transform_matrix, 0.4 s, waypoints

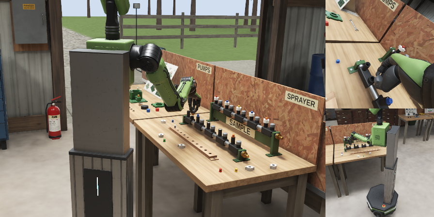R 662 -299 116, 0 0 -100, 92 -38 0, 16, tips 15 32 124, 24 62 125, 5 64 125, -10 43 56. Base. Camera -1573 -587 743, 94 20 -27, 21 -98 2
matrix: 0.384 0.923 -0.003 0.662 0.923 -0.384 0.003 -0.299 0.002 -0.004 -1.000 0.116; gripper: 0.016; thumb: 0.015 0.032 0.124; index: 0.024 0.062 0.125; middle: 0.005 0.064 0.125; ring: -0.010 0.043 0.056
base: 0.000 0.000 0.000

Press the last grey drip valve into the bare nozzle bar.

matrix: 0.382 0.924 0.004 0.663 0.924 -0.382 0.000 -0.301 0.001 0.004 -1.000 0.116; gripper: 0.001; thumb: 0.016 0.050 0.118; index: 0.023 0.054 0.122; middle: 0.005 0.054 0.121; ring: -0.010 0.043 0.055
